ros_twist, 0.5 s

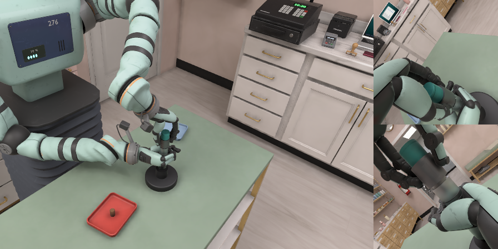R 548 84 103, 35 94 0, 94 -35 -1, 0, tips 17 51 94, 18 33 58, 4 32 56. L 536 35 163, 0 0 -100, -29 -96 0, 24, tips 13 -19 105, 20 -55 106, 6 -55 106. Base. Camera 887 -429 664, -42 68 -61, 80 59 10

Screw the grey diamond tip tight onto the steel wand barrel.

right_twist: {linear: {x: 0.000, y: -0.001, z: 0.000}, angular: {x: 0.00, y: 0.00, z: 0.00}}
right_gripper: {position: 0.000}
right_thumb: {thumb_x: 0.000, thumb_y: 0.000, thumb_z: 0.000}
right_index: {index_x: 0.000, index_y: 0.000, index_z: 0.000}
right_middle: {middle_x: 0.000, middle_y: 0.000, middle_z: 0.000}
left_twist: {linear: {x: 0.001, y: 0.000, z: -0.001}, angular: {x: 0.00, y: 0.00, z: -1.17}}
left_gripper: {position: 0.005}
left_thumb: {thumb_x: 0.002, thumb_y: -0.034, thumb_z: -0.012}
left_index: {index_x: -0.002, index_y: 0.011, index_z: -0.006}
left_middle: {middle_x: -0.001, middle_y: 0.015, middle_z: -0.007}
cmd_vel: {linear: {x: 0.000, y: 0.000}, angular: {z: 0.000}}
